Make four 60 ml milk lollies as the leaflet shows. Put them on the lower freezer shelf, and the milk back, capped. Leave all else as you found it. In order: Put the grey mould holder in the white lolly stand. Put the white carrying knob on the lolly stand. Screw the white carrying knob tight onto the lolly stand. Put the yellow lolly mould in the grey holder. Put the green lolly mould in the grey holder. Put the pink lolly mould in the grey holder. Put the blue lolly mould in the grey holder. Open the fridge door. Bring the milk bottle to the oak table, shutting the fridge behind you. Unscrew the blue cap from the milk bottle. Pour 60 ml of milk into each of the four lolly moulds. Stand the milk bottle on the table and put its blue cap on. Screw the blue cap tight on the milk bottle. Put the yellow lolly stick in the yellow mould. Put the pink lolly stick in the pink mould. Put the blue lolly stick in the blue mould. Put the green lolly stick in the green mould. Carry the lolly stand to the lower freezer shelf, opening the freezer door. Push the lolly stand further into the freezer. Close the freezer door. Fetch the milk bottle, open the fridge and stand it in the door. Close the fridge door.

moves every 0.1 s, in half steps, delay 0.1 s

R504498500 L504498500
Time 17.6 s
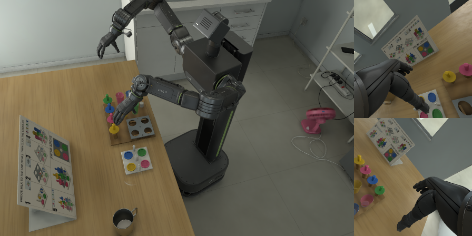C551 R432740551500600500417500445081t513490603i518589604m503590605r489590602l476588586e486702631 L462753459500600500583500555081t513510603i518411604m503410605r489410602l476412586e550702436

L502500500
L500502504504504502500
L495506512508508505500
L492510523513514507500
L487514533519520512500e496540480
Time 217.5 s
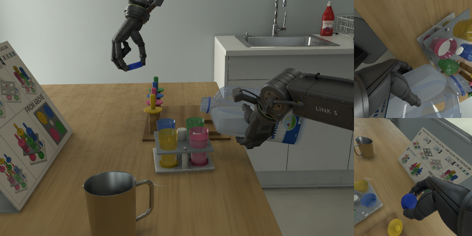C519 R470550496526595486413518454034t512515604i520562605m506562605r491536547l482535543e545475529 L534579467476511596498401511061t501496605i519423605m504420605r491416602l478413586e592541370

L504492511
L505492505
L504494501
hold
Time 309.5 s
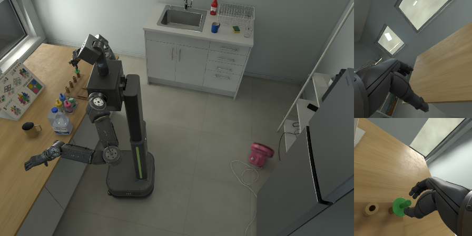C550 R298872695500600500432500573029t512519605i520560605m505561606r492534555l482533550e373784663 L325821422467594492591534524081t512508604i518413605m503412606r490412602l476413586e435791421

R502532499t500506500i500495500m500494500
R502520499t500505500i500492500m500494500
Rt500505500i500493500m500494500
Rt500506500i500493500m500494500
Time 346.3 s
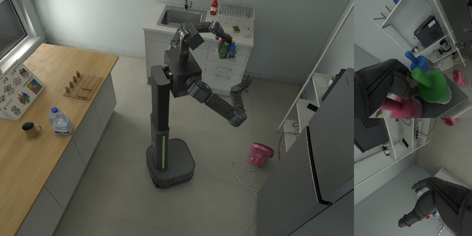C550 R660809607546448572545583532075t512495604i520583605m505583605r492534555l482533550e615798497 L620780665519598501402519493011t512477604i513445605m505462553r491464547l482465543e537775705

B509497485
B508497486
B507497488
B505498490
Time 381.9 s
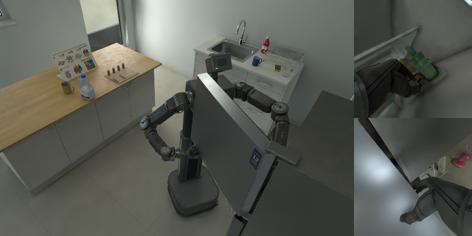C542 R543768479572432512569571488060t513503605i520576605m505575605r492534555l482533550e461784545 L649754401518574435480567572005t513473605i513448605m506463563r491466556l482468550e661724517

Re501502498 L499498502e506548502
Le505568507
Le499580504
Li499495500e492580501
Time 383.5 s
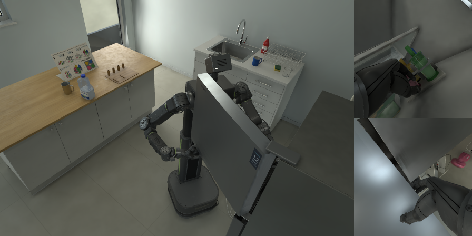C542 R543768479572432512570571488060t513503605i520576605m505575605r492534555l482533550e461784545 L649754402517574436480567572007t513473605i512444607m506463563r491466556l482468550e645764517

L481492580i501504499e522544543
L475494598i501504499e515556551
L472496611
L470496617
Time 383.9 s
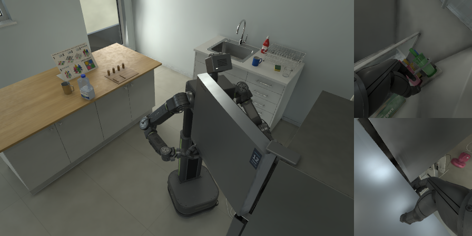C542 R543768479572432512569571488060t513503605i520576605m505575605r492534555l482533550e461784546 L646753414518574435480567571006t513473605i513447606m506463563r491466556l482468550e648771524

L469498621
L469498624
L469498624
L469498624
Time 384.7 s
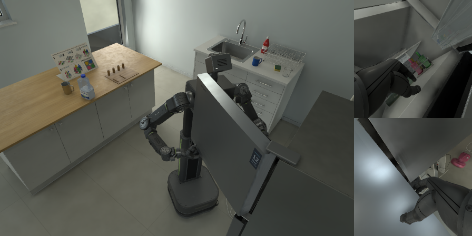C542 R543768479572432512569571488060t513503605i520576605m505575605r492534555l482533550e461784545 L634754458518574435480568571005t513473605i513447606m506463563r491466556l482468550e654789551

L486584581
L490596576
L495602573
L500606570
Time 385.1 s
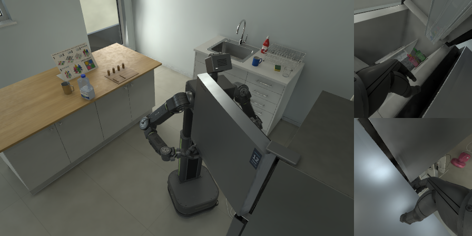C542 R543768479572432512569571488060t513503605i520576605m505575605r492534555l482533550e461784545 L632766470518574435480567571005t513473605i513447606m506463563r491466556l482468550e653794567

R503498503 L506608569e496498636
R506498505 L512608568e494486631
R519498508 L513608567e486480625
R533496514500502500500 L514608565e474480615
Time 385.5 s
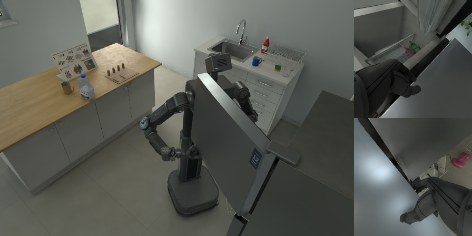C542 R544768479572432512569571488060t513503605i520576605m505575605r492534555l482533550e461784545 L633787483518574435480567571005t513473605i513447606m506463563r491466556l482468550e651794596

R552496519 L514598563502502504500e467480602
R571494524500504500500r499500501 L516586557500502510500e462480588
R590494526500506500500 L518562548496502520500e469480570
R604496527500506500500 L518542538493500531500e479480555
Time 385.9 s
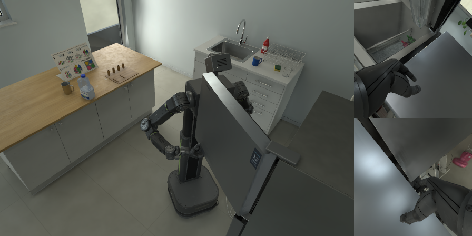C542 R551768482572431511570571487060t513503605i520576605m505575605r492534555l482533550e463786544 L635803493515574435479567571005t513473605i513447606m506463563r491466556l482468550e646792610

R614498525502508501500r500500501 L519524531493502538500e486482543
R617498520500508503500 L520516526493502541500e490482535
R618498513500508503500 L518512525492502542500e489484532
R617498507499508502500r500500501 L517512524490502544500e487486528
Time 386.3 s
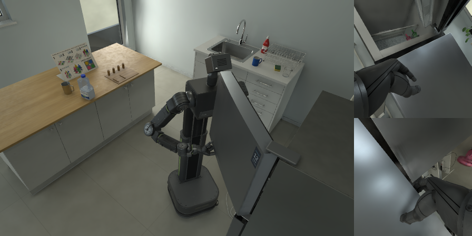C542 R570768486572431508569570484060t513503605i520576605m505575605r491534555l482533550e469791539 L637808498499573432466564569005t513473605i513447606m506463563r491466556l482468550e643788618

R618498500502508501500 L517512524490502544500e486488527
R619500496502508501500e581530434 L517512524492502542500e486488524
R617500489500508503500e597532447 L517512524492502542500
R618500482500508503500 L517512524492502542500
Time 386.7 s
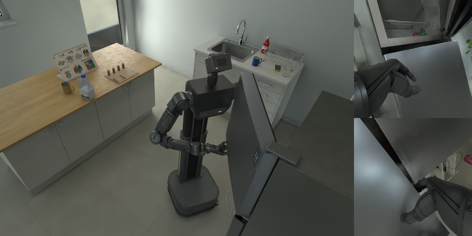C542 R591767486572431505569570481060t513503605i520576605m505575605r491534556l482533550e481797528 L640810502479566428451557566005t513473605i513447606m506463563r491466556l482468550e641786623

R615500475500508503500 L515512525490502544500
R615500469500508503500 L514512524490502544500
R613500462500508503500r501500500e621512477 L514514524490502544500
R609500457500510503500e609498464 L514514524490504544500
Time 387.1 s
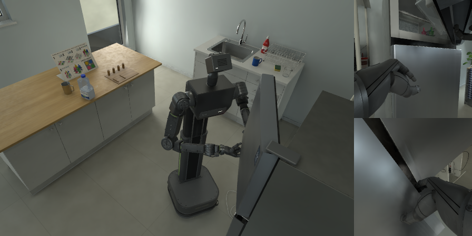C542 R614767481572431501567570477060t513503605i520575605m505575605r491534556l482533550e507803521 L642813507460553425437544564005t513473605i513447606m506463563r491466556l482468550e638784627

R599502454502508501500e598490461 L514514524492504542500
R589502454502508501500r500500499e589486466 L514514524492502542500
R575502455502506501500 L512514523492502542500
R563502461500506503500r499500500 L511512524490502544500
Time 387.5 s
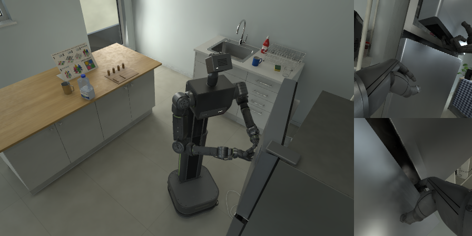C542 R632767473572431498566570474060t513503605i520575605m505575605r492534556l482533550e523800514 L645815511447536423428529563005t513473605i513447606m506463563r491466556l482468550e639783628

R548502466 L510512523492504542500
R535502472500504503500 L510512523492504542500
R527500476502504501500 L510514523492502542500
R522500479 L510512523491502539500
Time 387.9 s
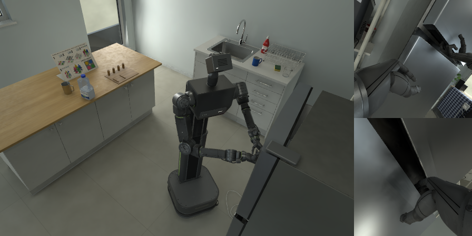C542 R641767468573431497565570472060t513503605i520575605m505575605r491534556l482533550e529798510 L647816514439519423424515564005t513473605i513447606m506463563r491466556l482468550e640782628

R518500484 L506510518494502533500
R515500484 L504508514496502525500
R512500489
R508498491
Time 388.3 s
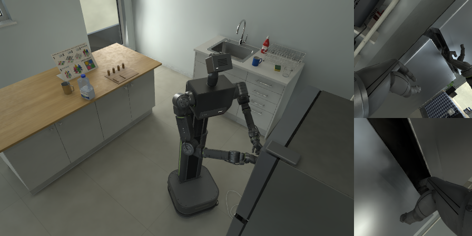C542 R645768465573431495565571472060t513503605i520575605m505575605r491534556l482533550e532795508 L648818518436502423423501564005t513473605i513447606m506463563r491466556l482468550e641782627

hold
R500498497500502500500
hold
R500498500i501503500
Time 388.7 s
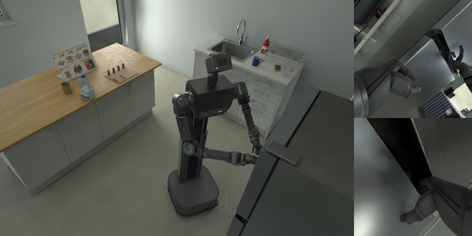C542 R646768464573432495565571472059t513503605i519574605m505575605r491534556l482533550e534795507 L648818518436500423423500564005t513473605i513447606m506463563r491466556l482468550e641782627

hold
Ri502505500
hold
Ri502506500
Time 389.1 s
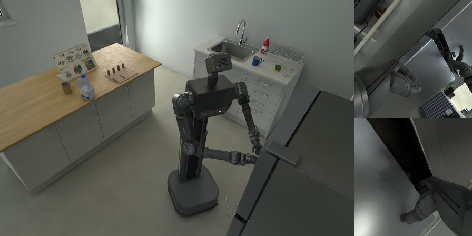C542 R646768464573432495564571472059t513503605i519573605m505575605r491534556l482533550e534795507 L648818518436500423423500564005t513473605i513447606m506463563r491466556l482468550e642782627

L498498499
Ri502506500 L495500496
Ri502507500
L497500497
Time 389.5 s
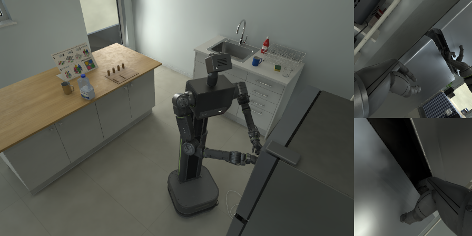C542 R646768464573432494564571472059t513503605i520573605m505575605r491534556l482533550e534795507 L648818518436500423423500564005t513473605i513447606m506463563r491466556l482468550e642782627

hold
Ri502508499
hold
R501498498500500500500i502509499m500501501
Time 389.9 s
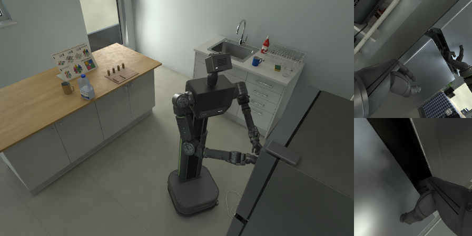C542 R646768464573432494564571472059t513503605i520574606m505575605r491534556l482533550e534795507 L648818518436500423423500564005t513473605i513447606m506463563r491466556l482468550e641782627

R500498500500500503500i502510499
R499498502501500506500t500497500i502513498m500503500
R499498504501502511500i502513498
R497500503503502515500t500496500i502516497m500504500e514510527
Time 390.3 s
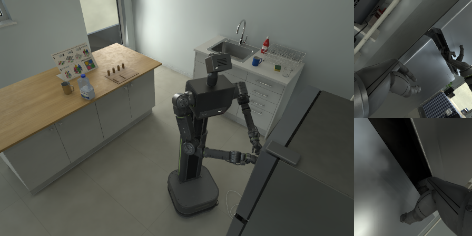C542 R646767464574434494563573472062t513501605i520575606m505577605r491534556l482533550e535796510 L648818518436500423423500564005t513473605i513447606m506463563r491466556l482468550e641782627

R496502505505504519500i502515497e513508526
R495502503505504519500t500496500i502516496m500504500
R495500503506504518500i501508498e510504516
R488502506505504517500i500508498e500504510
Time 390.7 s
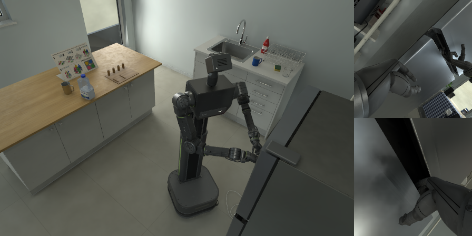C542 R645768465581442492554580472074t513497605i521584605m505582605r491534556l482533550e537797514 L648818518436500423423500564005t513473605i513447606m506463563r491466556l482468550e641782627

R480502512e483506505
R468498523501502506500i499498501e464510500
R454498538i499493502e451516509
R441498548i499492502e446522523
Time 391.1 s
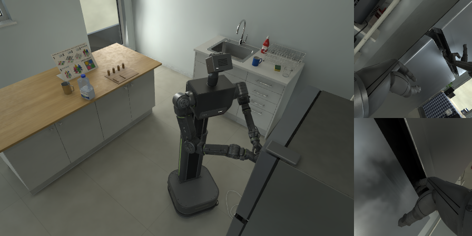C542 R643768467585448489548583473078t513495605i521591603m505582605r491534556l482533550e535798515 L648818517436500423423500564005t513473605i513447606m506463563r491466556l482468550e641782627

R435498555500498500500e442522533
R429498559500496500500e434522534
R425498561501492498500e423516528
R425498558500490497500e420512523
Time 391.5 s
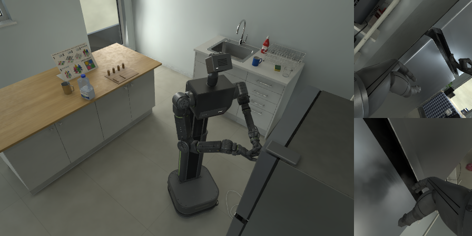C542 R631768477585449490548584474075t513496605i520583605m505583605r491534556l482533550e521803521 L648818518436500423423500564005t513473605i513447606m506463563r491466556l482468550e641782627

R437498547498490499500e431506516
R455498533498492499500
R475498518
hold
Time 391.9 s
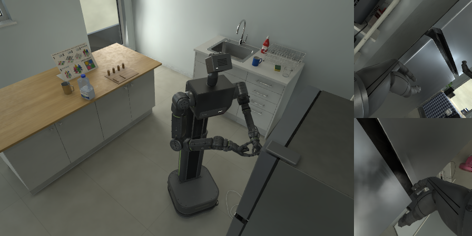C542 R622768484585448494549584476075t513496605i520583605m505583605r491534556l482533550e513803523 L648818518436500423423500564005t513473605i513447606m506463563r491466556l482468550e642782627

hold
hold
hold
hold
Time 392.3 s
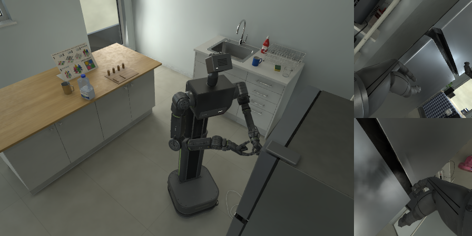C542 R621768485585448494549584476075t513496605i520583605m505583605r491534556l482533550e511803523 L648818518436500423423500564005t513473605i513447606m506463563r491466556l482468550e641782627

hold
R496498499
hold
hold
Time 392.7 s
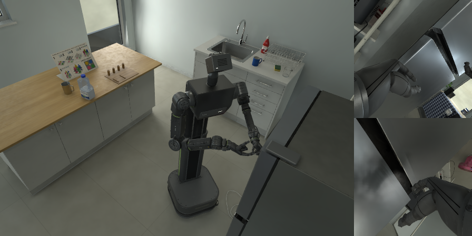C542 R620768485585448495549584476075t513496605i520583605m505583605r491534556l482533550e511803523 L648818518436500423423500564005t513473605i513447606m506463563r491466556l482468550e641782627

hold
hold
Lt499503501i500497501m500500502
Lt499513502i500487502m499501512r501503507l501501502
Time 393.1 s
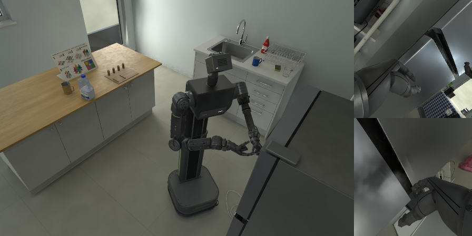C542 R620768485585448495549584476075t513496605i520583605m505583605r491534556l482533550e511803523 L648818518436500423423500564005t513473605i513447606m506463563r491466556l482468550e641782627

Lt500522501i501477501m498486531r500496527l501501517
Lt500531498i503472498m498459538r497469544l498485536
Lt501524497i504478497m499450527r496447537l494454535
Lt500516497i504486497l492447517
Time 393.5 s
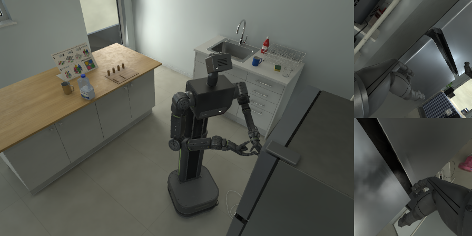C542 R620768485585448495549584476075t513496605i520583605m505583605r491534556l482533550e511803523 L648818518436500423423500564045t512495606i514424607m504449596r491461586l483468571e641782627

Lr501475502l496465500
Lm500494499r502489498l500486495
Lr501493498l501493496
hold
